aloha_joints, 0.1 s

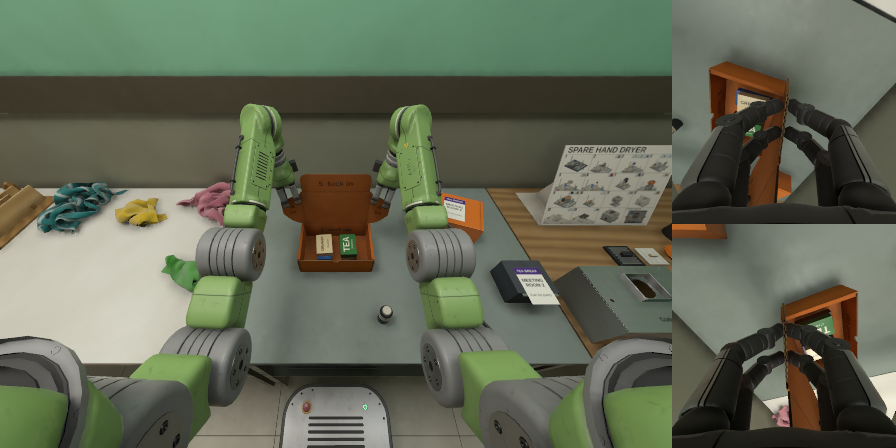R joints -3 32 60 24 125 151 -38, 635 -140 195, 2 13 -99, -95 32 3, 0, tips 18 -5 147, 18 8 146, -18 8 146, -18 -5 145. L joints -3 33 60 23 126 150 -38, 638 140 196, 2 -13 -99, 95 30 -2, 2, tips 19 9 147, 18 -9 146, -18 -10 148, -18 7 147. Torso joints 681. Base. Head 0 50. Camera 114 0 703, 64 0 -77, 0 -100 0
[-0.044, 0.569, 1.045, 0.405, 2.203, 2.624, -0.671, 0.02, 0.019, 0.009, 0.147, 0.018, -0.009, 0.146, -0.018, -0.010, 0.148, -0.018, 0.007, 0.147, -0.045, 0.558, 1.050, 0.414, 2.190, 2.637, -0.659, 0.00, 0.018, -0.005, 0.147, 0.018, 0.008, 0.146, -0.018, 0.008, 0.146, -0.018, -0.005, 0.145, 0.681, 0.000, 0.000, 0.000, 0.000, 0.868]

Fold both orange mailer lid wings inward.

[-0.067, 0.448, 1.153, 0.468, 2.177, 2.619, -0.359, 0.00, 0.019, -0.009, 0.138, 0.018, 0.014, 0.134, -0.018, 0.016, 0.134, -0.018, -0.015, 0.135, -0.066, 0.439, 1.159, 0.474, 2.164, 2.633, -0.348, 0.00, 0.018, 0.018, 0.133, 0.018, -0.022, 0.127, -0.018, -0.023, 0.127, -0.018, 0.021, 0.129, 0.678, 0.000, 0.000, 0.000, 0.001, 0.867]
